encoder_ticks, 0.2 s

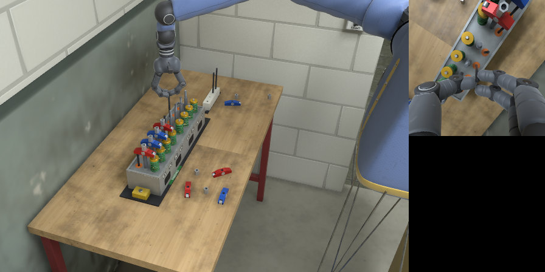R joints 96 27 -112 66 -73 18 98, 948 -241 226, -5 9 -99, 85 53 1, 0, tips 0 -12 159, 15 10 160, -15 7 159. Torso joints 900. Base. Camera 251 1156 1162, 29 -75 -60, -93 -36 0
3140,2358,772,2801,1222,2253,3163,0,0,-12,159,15,10,160,-15,7,159,900,0,0,2048

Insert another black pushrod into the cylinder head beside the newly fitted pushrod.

3137,2354,757,2800,1239,2258,3167,0,0,-10,158,15,6,158,-15,8,159,899,0,0,2048
